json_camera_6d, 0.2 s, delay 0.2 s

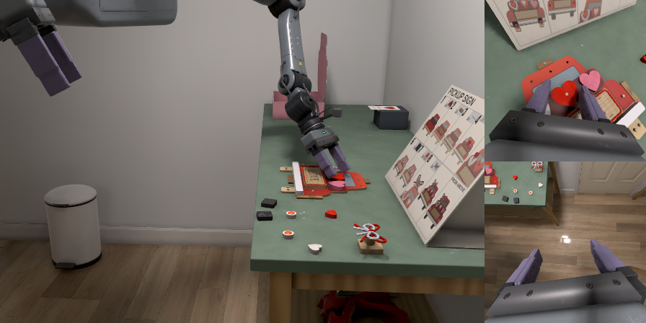R -249 -115 683, 43 84 33, 16 28 -95, 94. L 262 24 1348, 47 86 -22, -71 21 -68, 55. Camera 456, 0 -95 -30
{"right": {"position": [-0.249, -0.115, 0.683], "rotation": [0.888, -0.459, 0.015, 0.163, 0.283, -0.945], "gripper": 0.094}, "left": {"position": [0.262, 0.024, 1.348], "rotation": [0.534, -0.468, -0.704, -0.706, 0.212, -0.676], "gripper": 0.055}}

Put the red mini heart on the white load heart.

{"right": {"position": [-0.249, -0.115, 0.684], "rotation": [0.888, -0.460, 0.016, 0.163, 0.283, -0.945], "gripper": 0.094}, "left": {"position": [0.253, 0.009, 1.304], "rotation": [0.544, -0.465, -0.698, -0.700, 0.207, -0.684], "gripper": 0.051}}
